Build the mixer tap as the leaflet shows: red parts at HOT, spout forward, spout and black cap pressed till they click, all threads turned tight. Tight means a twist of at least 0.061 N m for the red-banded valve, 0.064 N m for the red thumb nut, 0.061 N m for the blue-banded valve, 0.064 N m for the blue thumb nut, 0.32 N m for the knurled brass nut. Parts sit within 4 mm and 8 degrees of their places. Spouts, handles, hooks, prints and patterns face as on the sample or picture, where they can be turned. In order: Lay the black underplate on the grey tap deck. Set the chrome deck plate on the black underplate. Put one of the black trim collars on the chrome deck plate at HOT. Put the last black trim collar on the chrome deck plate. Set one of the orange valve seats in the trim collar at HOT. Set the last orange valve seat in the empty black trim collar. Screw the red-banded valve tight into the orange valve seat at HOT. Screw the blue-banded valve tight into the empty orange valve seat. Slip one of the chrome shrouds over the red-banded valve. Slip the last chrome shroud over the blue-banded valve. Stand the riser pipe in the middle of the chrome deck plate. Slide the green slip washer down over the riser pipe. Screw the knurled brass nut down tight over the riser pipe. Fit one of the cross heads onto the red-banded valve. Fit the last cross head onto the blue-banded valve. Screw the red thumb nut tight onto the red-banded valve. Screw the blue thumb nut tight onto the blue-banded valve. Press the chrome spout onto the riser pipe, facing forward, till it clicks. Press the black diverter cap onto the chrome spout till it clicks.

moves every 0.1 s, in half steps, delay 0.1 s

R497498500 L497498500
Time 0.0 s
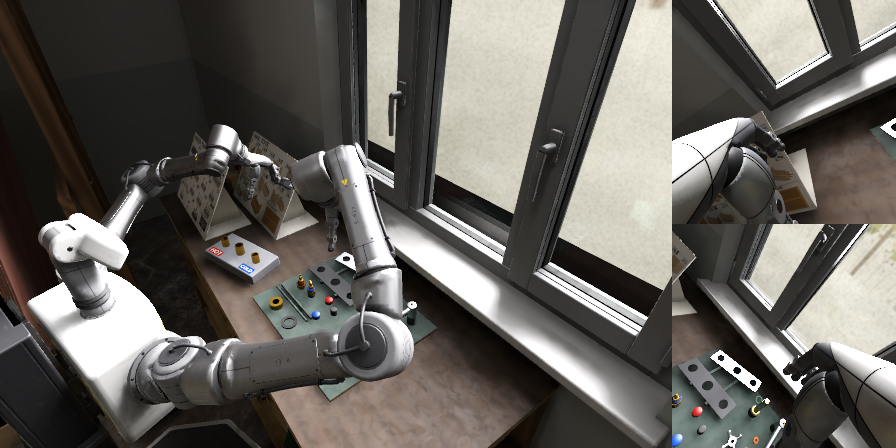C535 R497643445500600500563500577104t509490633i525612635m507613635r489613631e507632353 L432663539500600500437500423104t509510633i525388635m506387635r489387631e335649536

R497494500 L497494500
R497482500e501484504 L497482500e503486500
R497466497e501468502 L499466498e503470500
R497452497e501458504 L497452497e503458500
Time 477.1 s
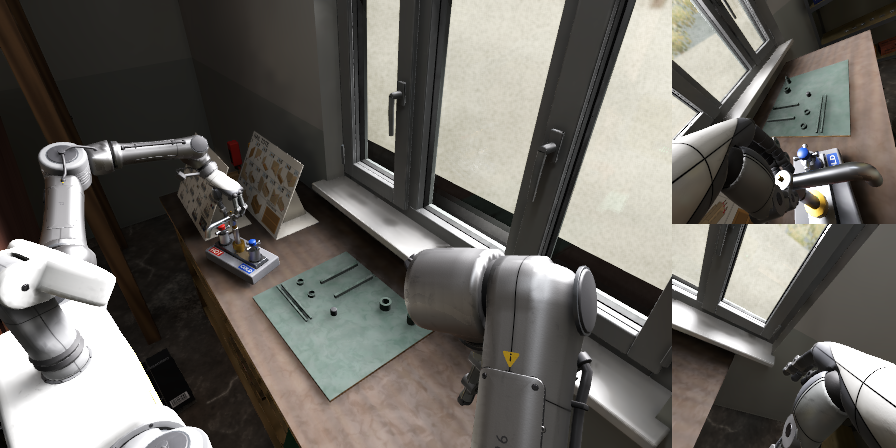C535 R547617328500600501596500527104t509490633i525612635m507613635r489613631e504608247 L404679525495600497404496527018t516467634i525433635m506433635r489453560e324607476

L501506497t500471488
L499508498t500470489
L498498501t500470489
Lt500470489m500514494
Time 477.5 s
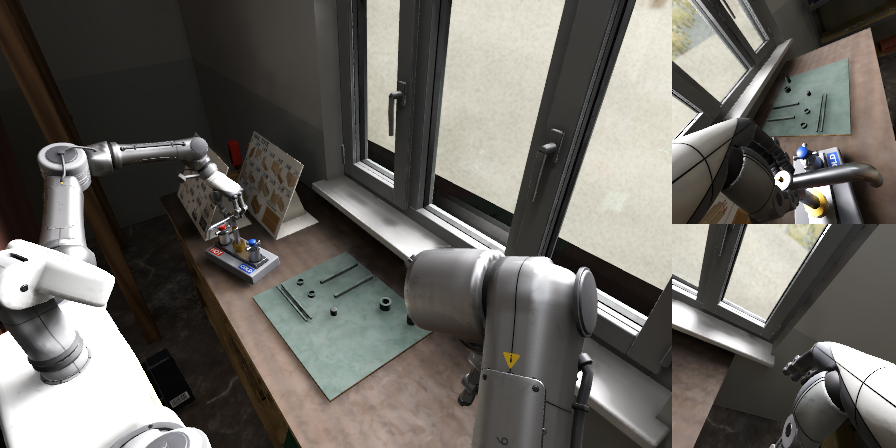C535 R548618328500600501596500527104t509490633i525612635m507613635r489613631e504608247 L404679525496600498404496527018t516467634i525434635m506433635r489453560e324607476

Lt500470489i498514495
L498498496t500470488
Lt500469488
Lt500469488i498514495
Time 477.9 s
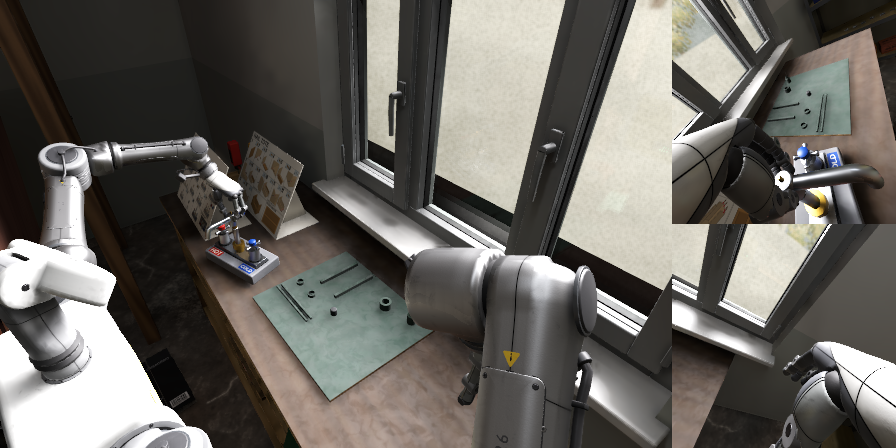C535 R548618328500600501596500527104t509490633i525612635m507613635r489613631e504608247 L404679525496600498404496527018t516467634i526434635m507433635r489453560e324607476

Lt500470489
L499500498t500470489
Lt500470488
L497500499t500470488
Lt500470488
Lt500470489
L496500497t500470489
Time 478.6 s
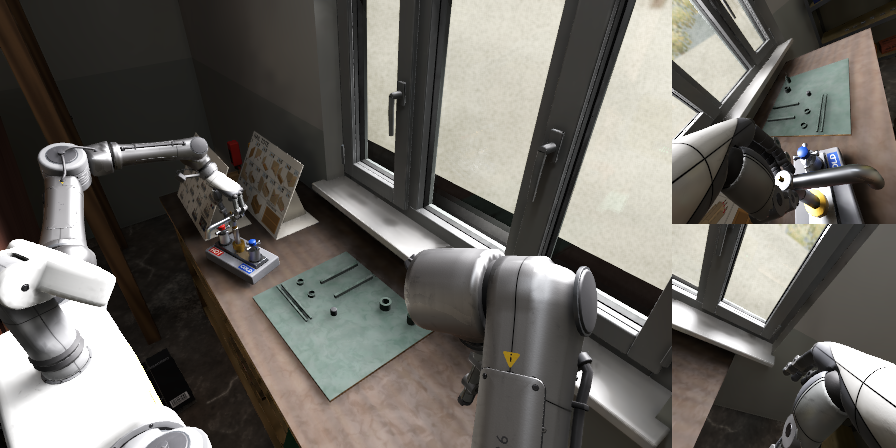C535 R548618328500600501596500527104t509490633i525612635m507613635r489613631e504608247 L404679525496600498404496527018t516467634i526434635m507433635r488453560e324607476

Lt500470489
L498500496t500470488
Lt500470488
L501500497t500470488
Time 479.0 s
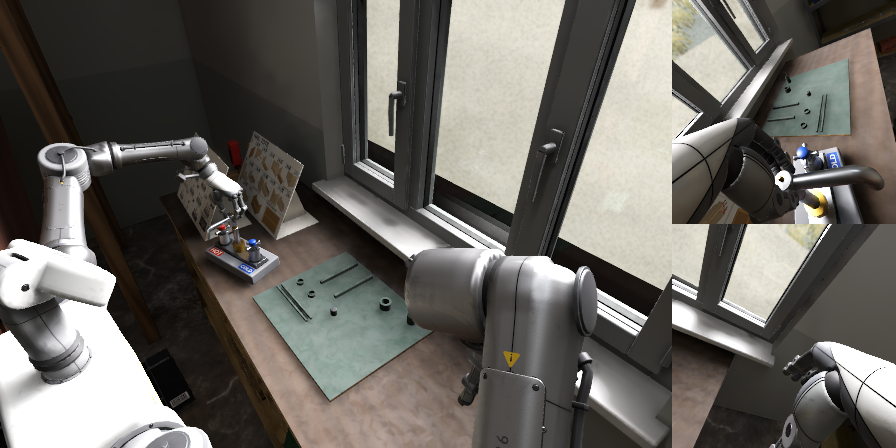C535 R548618328500600501596500527104t509490633i525612635m507613635r489613631e504608247 L404679524496600498404496527018t516467634i526434635m507433635r489453560e324607476

Lt500470488
L500500500t500470489
Lt500470489
Lt500470488
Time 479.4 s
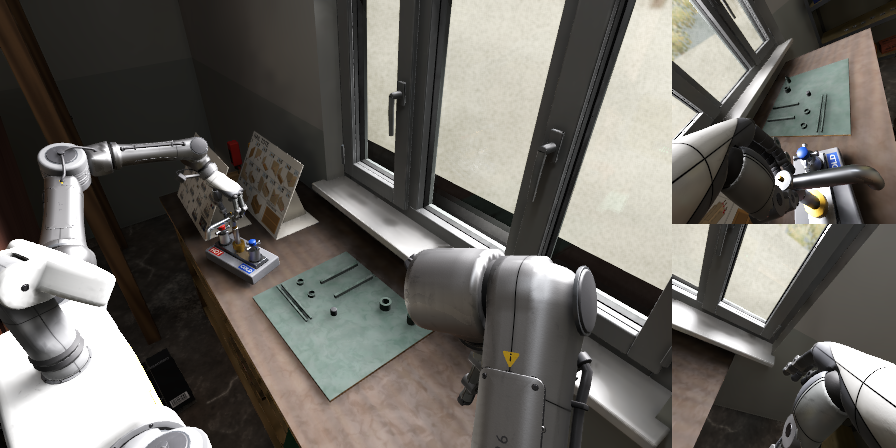C535 R548618328500600501596500527104t509490633i525612635m507613635r489613631e504608247 L404679525496600498404496527018t516467634i526434635m507433635r489453560e324607476

Lt500470488
L498500501t500470488
Lt500470488
Lt500470488
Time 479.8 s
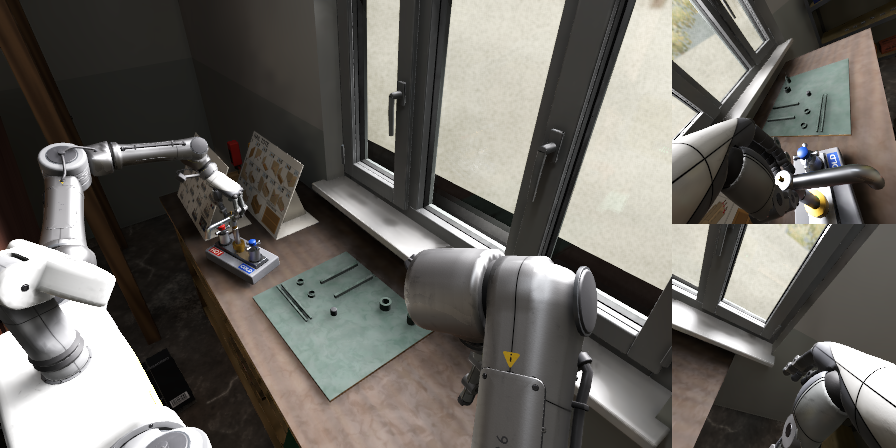C535 R548618328500600501596500527104t509490633i525612635m507613635r489613631e504608247 L404679525496600498404496527018t516467634i526434635m507433635r488453560e324607476

Lt500470488
L500500500t500470488
Lt500470488
L497500499t500470488
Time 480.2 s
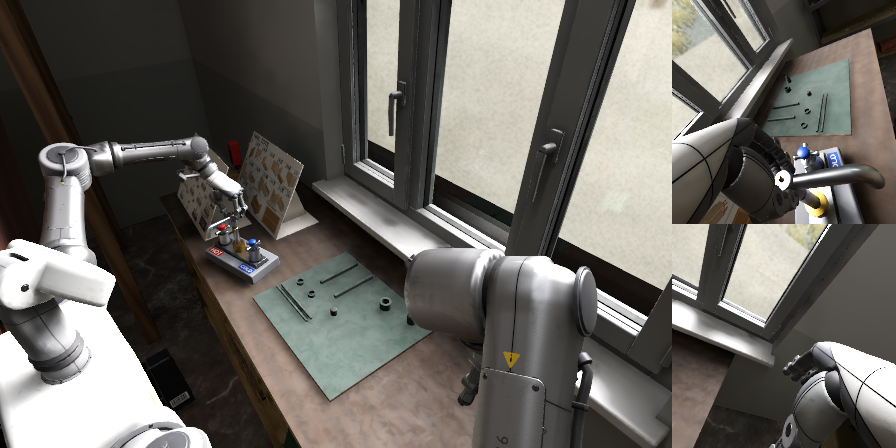C535 R548618328500600501596500527104t509490633i525612635m507613635r489613631e504608247 L404679525496600498404496527018t516467634i526434635m507433635r489453560e324607476

L496500500t500470488
L495500498t500470488
L496500496t500470489
L497500495t500470489
